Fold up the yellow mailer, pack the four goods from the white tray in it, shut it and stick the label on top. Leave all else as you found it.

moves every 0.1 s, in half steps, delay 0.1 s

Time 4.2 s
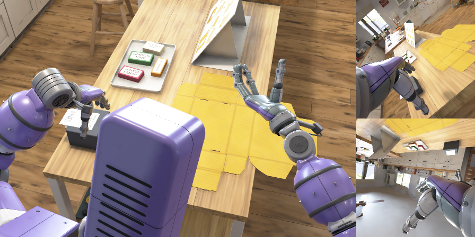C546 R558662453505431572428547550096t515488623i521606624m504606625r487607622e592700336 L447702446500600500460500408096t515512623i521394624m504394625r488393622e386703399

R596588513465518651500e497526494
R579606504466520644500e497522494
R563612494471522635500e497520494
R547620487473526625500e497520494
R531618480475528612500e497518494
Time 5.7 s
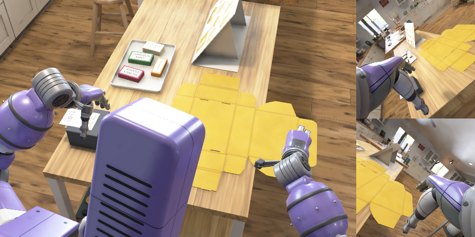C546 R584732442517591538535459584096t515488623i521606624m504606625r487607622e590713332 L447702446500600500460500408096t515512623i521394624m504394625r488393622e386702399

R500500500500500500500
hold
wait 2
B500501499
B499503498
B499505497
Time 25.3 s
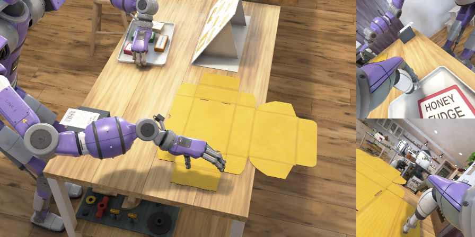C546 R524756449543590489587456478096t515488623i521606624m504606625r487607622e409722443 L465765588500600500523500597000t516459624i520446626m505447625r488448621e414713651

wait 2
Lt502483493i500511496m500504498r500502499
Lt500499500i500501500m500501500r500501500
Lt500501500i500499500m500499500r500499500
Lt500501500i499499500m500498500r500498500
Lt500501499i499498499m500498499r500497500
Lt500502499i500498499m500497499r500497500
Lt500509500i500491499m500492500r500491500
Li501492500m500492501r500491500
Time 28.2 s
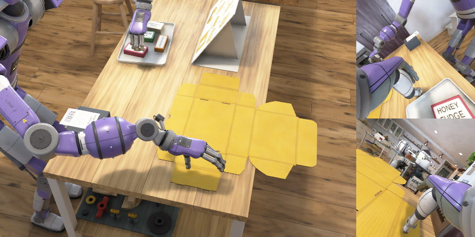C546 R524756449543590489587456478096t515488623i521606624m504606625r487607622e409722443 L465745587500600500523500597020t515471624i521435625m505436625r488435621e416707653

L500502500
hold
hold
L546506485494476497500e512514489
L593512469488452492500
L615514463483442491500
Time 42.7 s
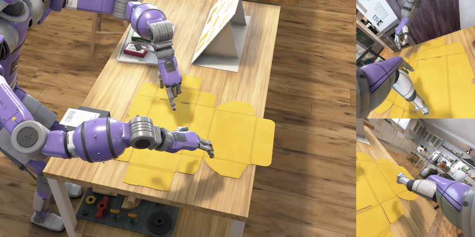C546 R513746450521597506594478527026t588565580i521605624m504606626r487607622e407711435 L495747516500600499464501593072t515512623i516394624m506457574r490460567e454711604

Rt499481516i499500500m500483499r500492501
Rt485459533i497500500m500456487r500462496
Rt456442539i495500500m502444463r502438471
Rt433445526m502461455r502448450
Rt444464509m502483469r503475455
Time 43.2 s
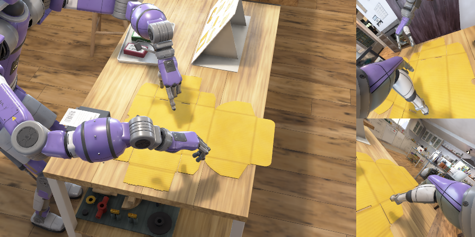C546 R513746450522597506594478527049t560513620i517605624m505551599r488552604e407711435 L495747516500600499464501593072t515512623i516394624m506457574r490460566e454711604

Rt468483499r501496475
Rt490494498m500499494
Rt497498499m500500495r500501496
hold
hold
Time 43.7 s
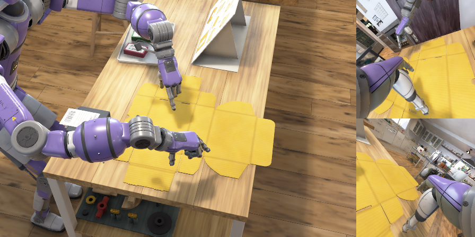C546 R513746450521597506594478527070t516488623i516604624m506543575r490541567e407711435 L495747516500600499464501593072t515512623i516394624m506457574r490460566e454711604

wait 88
R501538499500498500500t499510502i499496501 L501538499t500496501i500510502
R503574497t499515501i499490501 L500576497t500490502i500515502
R503590497t500516497i500488500 L500596497t500488501i500516497
R501574499t500512492i500491498 L501588499501498499500t500489499i499512491
R500560500t501512484i500491490 L500570500t500491495i500511484
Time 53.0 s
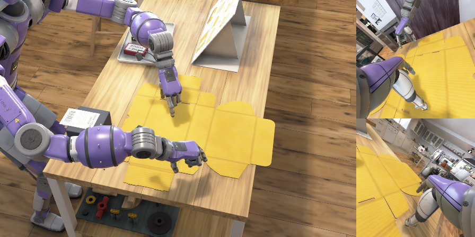C546 R513758450521598506594478528050t515503624i515593626m506543574r490541566e407716438 L495759516500600499464500593054t515503625i516410625m506457574r490460566e452717603

R501544501t501509486i501489482 L499546499t500490489i500506490
R501530501t500505492i501491485 L499542501t500485484i500503493
R504520502t500502497i500497492 L499546499t501484493i500503498
R508510506t500502499i500500501e506496503 L500536497t501488501i502511494m500500497r500499498
R509506510t500505499i500497500m500500498r500500498 Lt501490504i502511496r500500497
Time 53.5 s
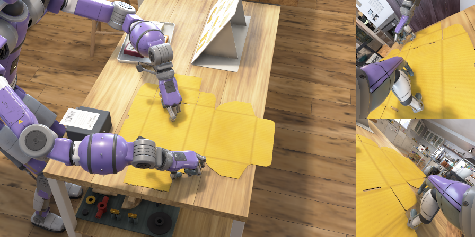C546 R513769450522597506593478527030t516515608i516578608m506543574r490541566e408721441 L495770516500600501463499593032t515487609i516422609m506457574r490460566e450722602

R512506510t500500499i500500499m501500500r500499500 Lt502499500i500497499m500500501r500500501
R512506510t501499500m500500501 Lt502498496i499492502r500500502
R508506506m500500501r500500501 Lt503498496
Lt502498498
Rt502499500 Li499498501
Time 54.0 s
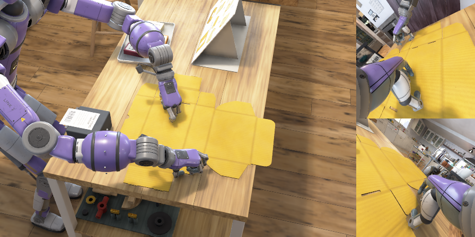C546 R515769452521598506594478528029t515516607i516578607m506543574r490540566e410719443 L495770516501600501463499593028t515484607i516424607m506457574r490460566e450722602

Lt502500499
Rt503499500 Lt502501499i499497501
R505504506 Lt502502500i499496502
R505498509
R504494507 Lt502503500
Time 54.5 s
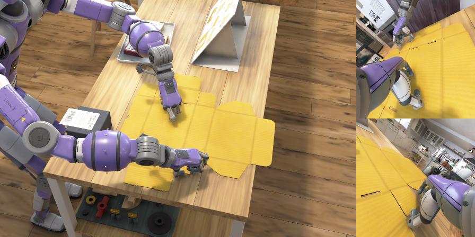C546 R515768453521598506594478528030t516516607i516578607m506543574r490540566e410719443 L496770516501600500463500593026t516482606i516424606m506457574r490459566e450722602

R503490503t502500500 Lt502503500i499496502
R503484500t499500500 Lt502504500i499495502
R503482500 L497520500
R503480503 Li499495502
R503480506 Lt502504500
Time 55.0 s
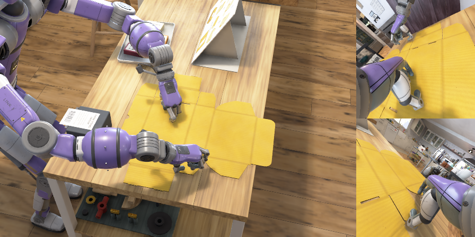C546 R515765454522597506594478527030t517516607i516578607m506543574r490540566e410718442 L496770516501600500463500593028t516483606i516423607m506457574r490459566e450722602

R504480507 Li499496502
R505478512 Lt502504500
R506478513 Lt502505500
R505482512 Li499496503
R500500494 Lt502505501
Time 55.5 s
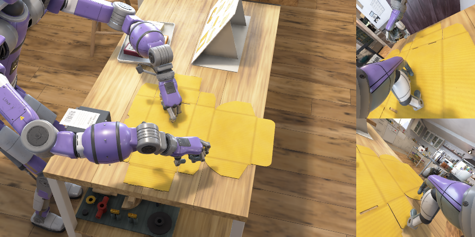C546 R516759457522597506594478527030t516516607i516578607m506543574r490540566e410716441 L496770516501600500463501593029t516483607i516422607m506457574r490459566e450722602

R496522471
R493546463 Li499495502
R493558471 Lt502504500
R499546493
R504528507
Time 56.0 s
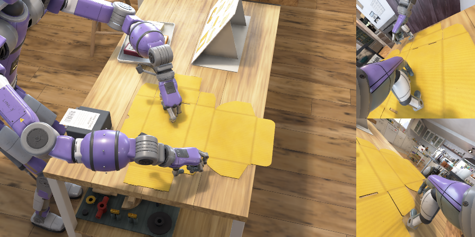C546 R514767451521597506594478528030t516516607i516578607m506543574r490540566e409719442 L496770515501600500463501593029t516484607i516422608m506457574r490459566e450722602

R506510516
R506506516
R505506514t501500500 Li499495501
hold
Rt502500500 Lt503504500
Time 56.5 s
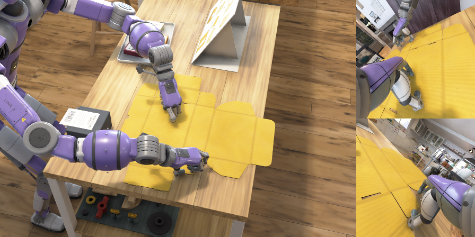C546 R515768454521598506594478528029t514516607i516578607m506543574r490540566e410720443 L496770515501600500463501593030t515484607i516421608m506457574r490459566e450722602

hold
R503508503499500499500t503500500 Li499497501
R504506513493494493500
R503502521486490488500 Li499498501
R503490527481488485500t503499500e487500485
R504474531480486481500 Li500498501
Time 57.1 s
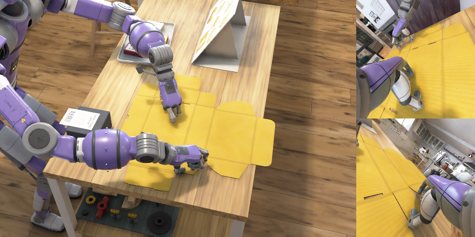C546 R516768456525597502591475532029t516517607i516578607m506543574r490540566e409721443 L496770515501600500464501593030t515484607i516421608m506457574r490459566e450722602

R507454537480486478500t500499500 Li500498501
R506448546482488481500t498500500 Li500499501
R510454553489492488500 Lt504504500
R516468562
R519486569
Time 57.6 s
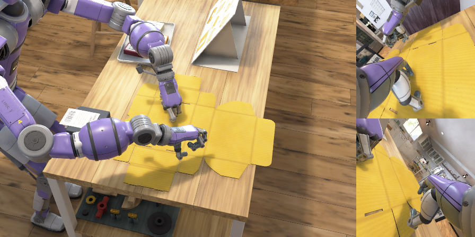C546 R518757466541591490583468546030t516516607i516578607m506543574r490540566e407720440 L496770515501600500463500593030t516484607i516421608m506457574r490459566e450722602

R519504569 Lt504503500
R518524565 Li499500501
R514538557
R511548544
R509552530
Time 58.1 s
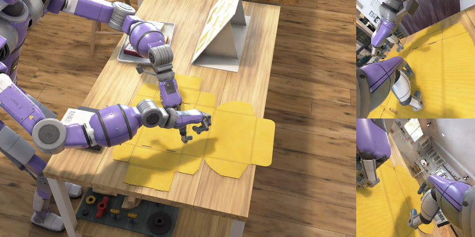C546 R522759483541591490582468547030t516516607i516578607m506543574r490540566e413723450 L496770515501600500464500593030t516484607i516421608m506457574r490459566e450722602

R505534514
R501512504
Li500501501
R501502499
R502498496
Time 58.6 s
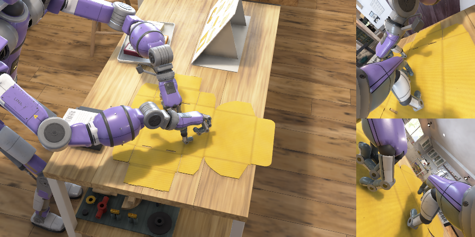C546 R523766487541590490582468547030t516516607i516578607m506543574r490540566e414726454 L496770515501600500464501593030t516484607i516421608m506457574r490459566e450722602

R497476473504504504500
R488454443509508510500 Lt504502500
R482450406516510518500e484456444
R476462381522514521500e479454441 Li500502501
R471476370523514519500
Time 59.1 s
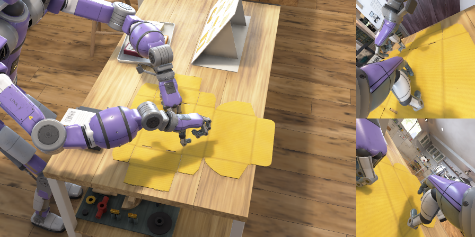C546 R520759476535594494587471541030t516516607i516578607m506543574r490540566e412721447 L496770515501600500464501593030t516484607i516421608m506457574r490459566e450722602

R470490375522512518500
R476528408515508513500 Li500502500
R484562447507506507500
R491568476 Lt503502500
R496552487
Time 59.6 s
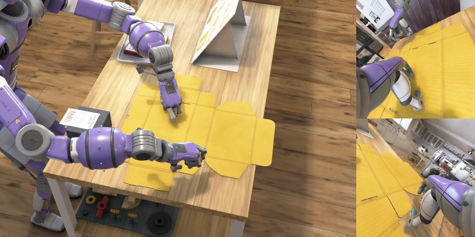C546 R513762450522597506593477528030t516516607i516578607m506543574r490540566e407718439 L496770515501600500464501593029t516484607i516423608m506457574r490459566e450722602

R500530497500500500500
R501518501
R510508508
R513508515 Li500500501
R513506518 L496522504500500503500
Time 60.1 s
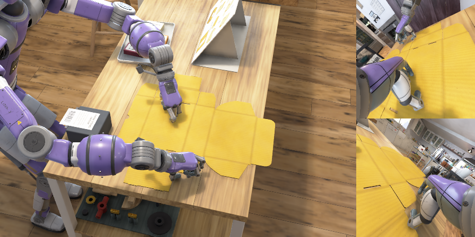C546 R512769449522597506593477527030t516516607i516578607m506543574r490540566e407721441 L496770515501600500463500593029t516484607i516423607m506457574r490459566e450722602

R512506513
R508506509
hold
Rt502501500
Rt503501500
hold
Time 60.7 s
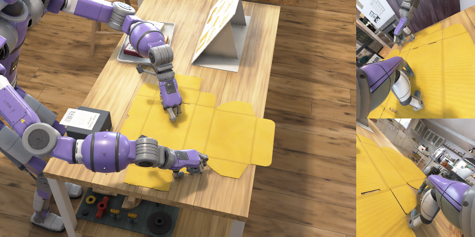C546 R514769452521598506594478528030t514516607i516578607m506543574r490540566e409721443 L496770515501600500464501593029t516484607i516423608m506457574r490459566e450722602

R503500506 Li500499500
R503496506
R504490507t504500499
R504486507
R504484510
R504482510t504500499 Lt502503501i499499501
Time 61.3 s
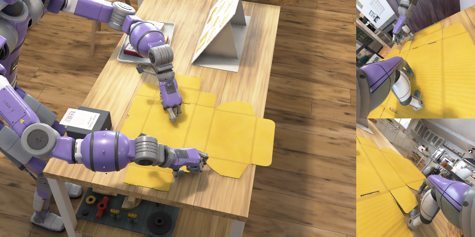C546 R514767452522597506593478528029t515516607i516578607m506543574r490540566e409720442 L496770516501600500464500593029t516484607i516422607m506457574r490459566e450722602

R504480513t505500499
R505478514
R506478516 Lt502504500
R506478519
R506480522t505500499
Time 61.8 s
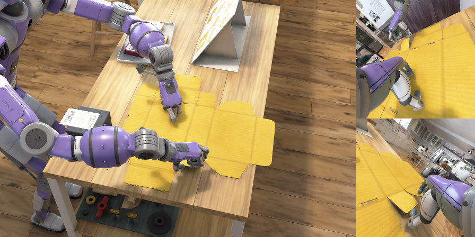C546 R515761453522597506593477528029t515517607i516578607m506543574r490540566e409718441 L496770515501600500463500593029t516484607i516422607m506457574r490459566e450722602

R508484520
R503502503t505499500 Lt502504501
R497526481
R494550470
R496558474
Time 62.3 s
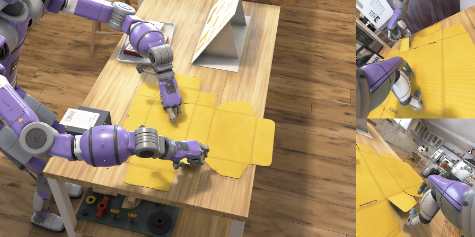C546 R515761453522597506593478528029t519517607i516578607m506543574r490540566e409718441 L496770515501600500463500593029t516484607i516422607m506457574r490459566e450722602

R499548490t498499500e500510506
R503526506t496500500
R505510514
R505504517t498500500
R505504512
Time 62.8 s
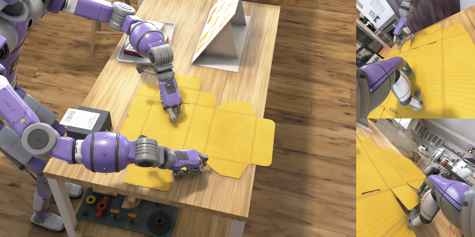C546 R514769452522597506593477528029t516516607i516578607m506543574r490540566e409720442 L496770515501600500464500593029t516484607i516422607m506457574r490459566e450722602

hold
hold
R501504501
R503504503 Li499498501
R502502511493496493500
R502498520485490487500
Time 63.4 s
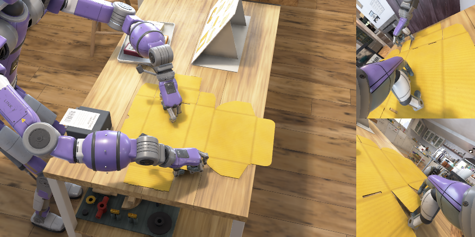C546 R515769454522597506593477528030t515516607i516578607m506543574r490540566e409720443 L496770515501600500464500593029t516484607i516422608m506457574r490459566e450722602

R503486524480488483500t502500500
R504472529480486481500
R507454537480486478500
R508446547482488481500
R513452556489492488500 Lt503504500
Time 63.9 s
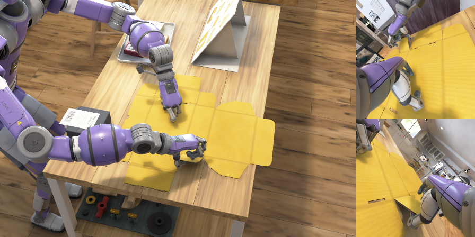C546 R516761461538592492584469544030t516516607i516578607m506543574r490540566e406721440 L496770515501600500464500593029t516484607i516422608m506457574r490459566e450722602

R516468562496498496500
R518486567
R519502569
R518522565
R514538557
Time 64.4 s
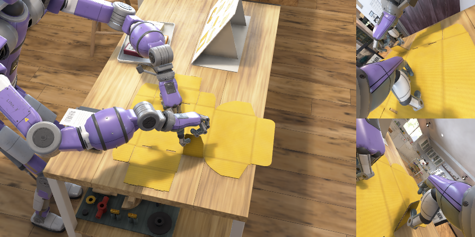C546 R520756478542590490582467546030t516516607i516578607m506543574r490540566e410722445 L496770515501600500464500593029t516484607i516422608m506457574r490459566e450722602

R512552546t500501499
R510552532t499500500
R505536514t499500500
hold
hold
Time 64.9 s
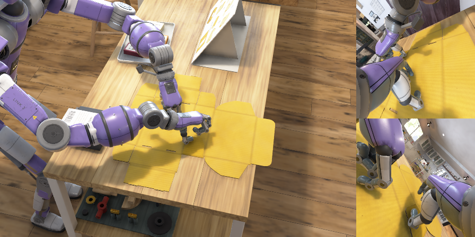C546 R522765487542590490582467546029t515517607i516578607m506543574r490540566e414727454 L496770515501600500464500593029t516484607i516422608m506457574r490459566e450722602

Rt502499500
R500504497
R498476486
R496444469501500501500
R494416449507504507500t501499500e496452455
R484414438513508515500t500499500
R456436431520512519500
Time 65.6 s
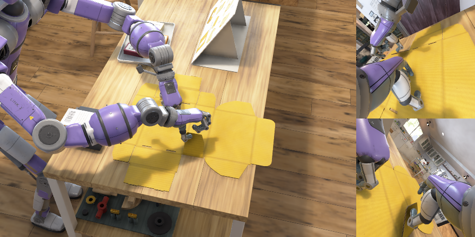C546 R521755481539591491584468545029t516516607i516578607m506543574r490540566e413722448 L496770515501600500464500593029t516484607i516422608m506457574r490459566e450722602

R424466429523514522500t499500500
R402490435522506521500
R395500450518494516500
R391512472511476512500
R386522490505460509500
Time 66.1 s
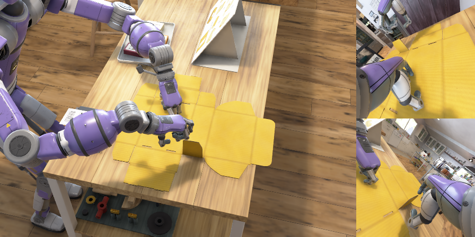C546 R501746465524597505591476535030t516516607i516578607m506543574r490540566e398718432 L496770515501600500464500593029t516484607i516422608m506457574r490459566e450722602

R382528502501450507500
R386530506500448503500e425488465
R389536509500448503500
R399544508500452503500
R429558505500464503500
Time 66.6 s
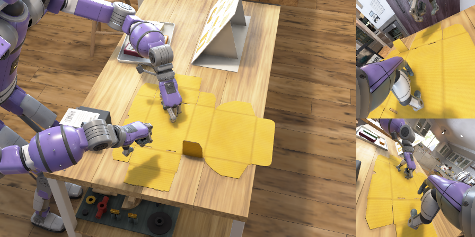C546 R470752465516598514570479568030t516516607i516578607m506543574r490540566e377716421 L496770515501600500464500593029t516484607i516422608m506457574r490459566e450722602

R459572502501480501500 Lt503503500
R483566499501492501500
R494550497
R500532497
R501520501
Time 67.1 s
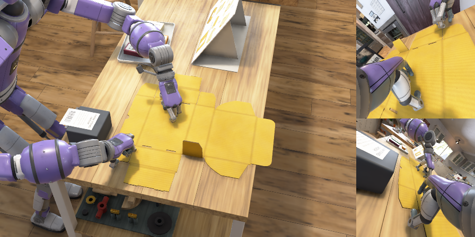C546 R459767466513598517557479579030t516516607i516578607m506543574r490540566e371719421 L496770515501600500464500593029t516484607i516422608m506457574r490459566e450722602

R508508509
R512506513
R513506518 L497522503
R511506515
Rt501500500
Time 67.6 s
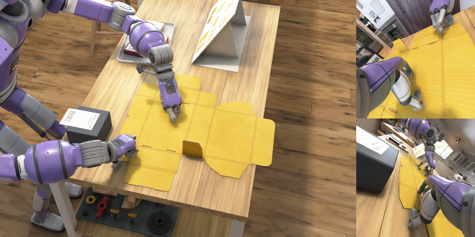C546 R461769468513598516557479579030t515516607i516578607m506543574r490540566e372721423 L496770515501600500464501593029t516484607i516422607m506457574r490459566e450722602

R505506506
hold
hold
R504502507
R505496509t500502499
R505490509
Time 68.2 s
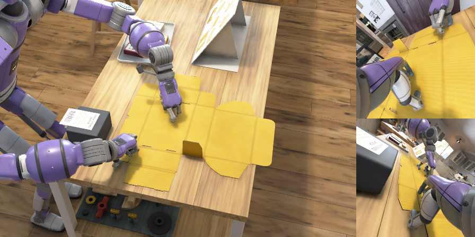C546 R461769468512598516557480579031t516515607i516578607m506543574r490540566e373721423 L496770515501600500464500593029t516484607i516422607m506457574r490459566e450722602

R505486509t501503499
R504482510
R505480512t501504498 Lt503503501
R506480513
R505480514t501505498
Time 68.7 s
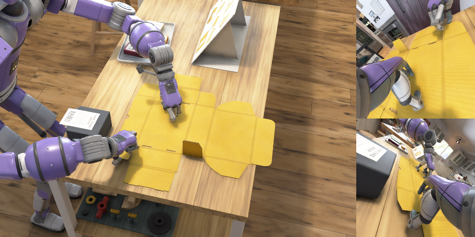C546 R461765469512598516557480579032t516514608i516578607m506543574r490540566e373720422 L496770515501600500464500593030t516484607i516422607m506457574r490459566e450722602

R506480516 Li500498500
R505478512t499499500
R505478512t499498501e510488496
R505480512
R499498493
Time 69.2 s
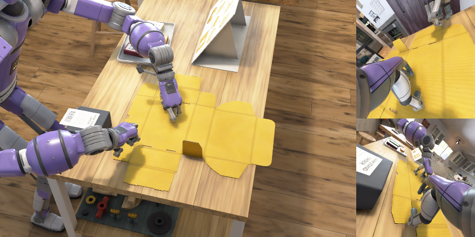C546 R462759473513598517557479579028t516518606i516578607m506543574r490540566e375719422 L496770515501600500464500593030t516484607i516421607m506457574r490459566e450722601

R494522473t500499500
R493546463
R496556471 Li500500501
R499546490 Lt503502500
R504524507
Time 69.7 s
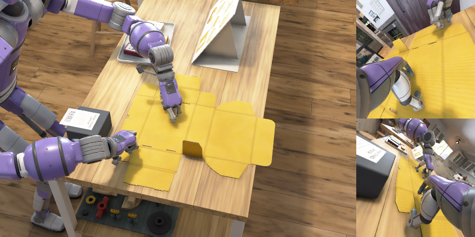C546 R461766467512598517557479579029t516516607i516578607m506543574r490540566e373720422 L496770515501600500464500593030t516484607i516421607m506457574r490459566e450722601

R506512516 Li500501500
R506504516
R505504514
Li500501501
R504504510t501503499
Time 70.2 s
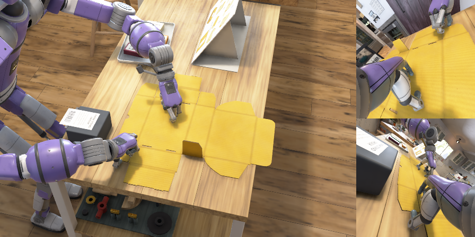C546 R462769469513598516557480579032t515514607i516578607m506543574r490540566e373721423 L496770515501600500464500593030t516484607i516421607m506457574r490459566e450722602

hold
R502504509t502504499
R501506499 Lt503501500
R500506492t502505498
Li500501500
R501504504
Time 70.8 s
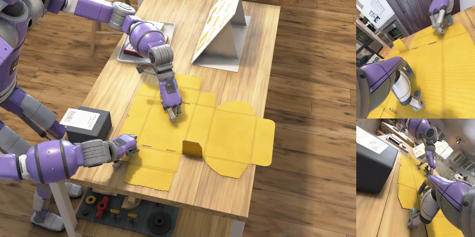C546 R461769468512598516557479579028t517518606i516578607m506543574r490540566e373721423 L496770515501600500464500593030t516484607i516422608m506457574r490459566e450722602

R504504510t500501500
R505504514
Rt500501500 Li500502501
Rt501501500
hold
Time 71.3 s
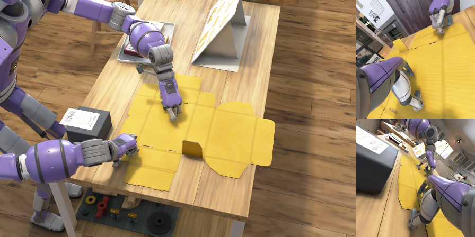C546 R461769468512598516557480579030t516516607i516578607m506543574r490540566e373721423 L496770515501600500464500593030t516484607i516422608m506457574r490459566e450722602

hold
R504500510
R504496510t501502499
R504490510
R504486510 Lt502501500
R505482512t501503498 Li499500500
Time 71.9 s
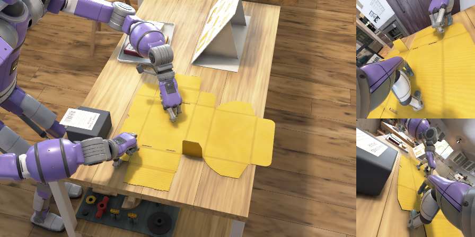C546 R461768469512598516557480579031t516515608i516578607m506543574r490540566e373721423 L496770515501600500464500593030t516484607i516423608m506457574r490459566e450722602

R505480512t501504498
R505480514
R506480516
R506478519 Lt503501500
R508478520t501504498
